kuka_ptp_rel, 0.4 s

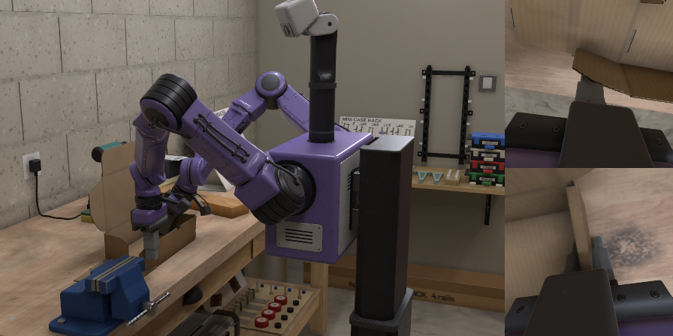R joints 129 18 35 108 -85 -44 96, 557 -117 901, 47 0 -88, 6 -100 3, 14. L joints 143 25 31 117 -35 -59 71, 435 155 933, -1 -1 -100, 6 -100 1, 0. Torso joints 727. Base. Camera -398 1443 1487, 39 -90 -22, -92 -40 0

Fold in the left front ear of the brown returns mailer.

R: PTP_REL {A1 -0.11, A2 -0.05, A3 0.02, A4 -0.14, A5 0.05, A6 0.00, A7 -0.07}
R: GRIP(8.6)
L: PTP_REL {A1 -7.28, A2 -7.41, A3 4.72, A4 -12.82, A5 5.06, A6 -3.73, A7 -0.49}
